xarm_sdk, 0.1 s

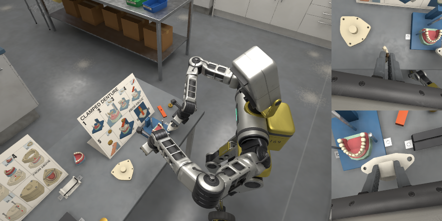R 410 -76 82, 35 -17 -92, -43 -91 1, 31. L 508 164 174, 35 -24 -91, -57 -82 0, 8. Base. Camera 326 665 1087, 12 -63 -77, -98 -17 -1
right.set_servo_cartesian([410.3, -76.0, 81.8, 179.6, -22.7, -25.0])
right.set_gripper_position(240)
left.set_servo_cartesian([508.1, 163.6, 174.0, 179.9, -25.1, -34.8])
left.set_gripper_position(60)
base.move(0.0, 0.0, 0.0)

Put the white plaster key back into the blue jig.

right.set_servo_cartesian([451.8, -54.1, 104.7, 179.8, -22.8, -25.0])
right.set_gripper_position(163)
left.set_servo_cartesian([508.0, 163.4, 173.6, 179.8, -25.2, -34.9])
left.set_gripper_position(2)
